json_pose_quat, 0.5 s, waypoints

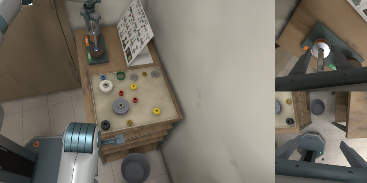R 507 -125 342, 0 0 -100, 0 -100 0, 128. L 425 793 104, 0 0 -100, 85 -53 0, 66. Base. Camera 589 -252 1020, 11 51 -85, 99 -7 8
{"right": {"position": [0.507, -0.125, 0.342], "rotation": [0.001, 1.000, 0.000, -0.001], "gripper": 0.128}, "left": {"position": [0.425, 0.793, 0.104], "rotation": [0.000, -0.875, -0.484, 0.001], "gripper": 0.066}, "base": [0.000, 0.000, 0.000]}

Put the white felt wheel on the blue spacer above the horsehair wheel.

{"left": {"position": [0.393, 0.716, 0.242], "rotation": [0.001, -0.880, -0.476, -0.002]}}
